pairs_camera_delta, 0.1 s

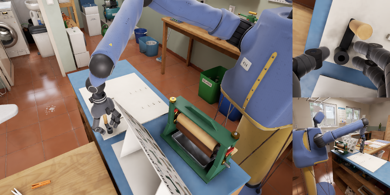R -187 146 904, 6 76 65, 68 -51 53, 40, tips 0 -32 177, 15 31 178, -15 31 178. Base. Camera 1595, 0 -78 -62

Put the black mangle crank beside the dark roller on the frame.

position x=+0 y=+3 z=+3 rotation rx=-0.1 ry=+0.0 rz=+0.0 grip=+1 thumb thumb_x=+0 thumb_y=+0 thumb_z=+0 index index_x=+0 index_y=+0 index_z=+1 middle middle_x=+0 middle_y=+0 middle_z=+0 | base forward=+0 left=+0 turn_left=+0.0
